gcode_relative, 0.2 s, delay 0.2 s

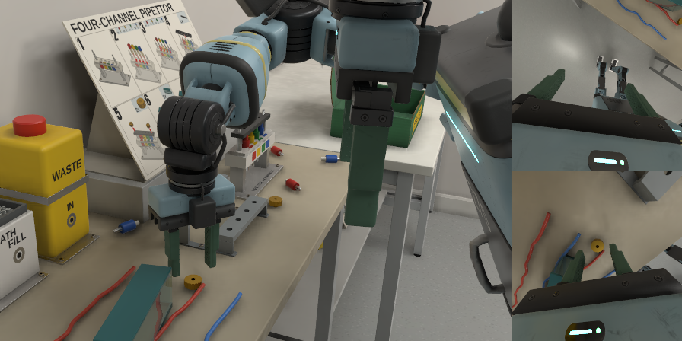R 483 -91 44, 0 -1 -100, -82 -57 0, 46. L 291 222 325, 0 0 -100, 0 -100 0, 110. Base. Camera 330 660 502, 8 -92 -38, -99 -10 4

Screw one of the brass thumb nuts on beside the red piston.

T1 G91 G1 X-0.2 Y-1.1 Z-12.9
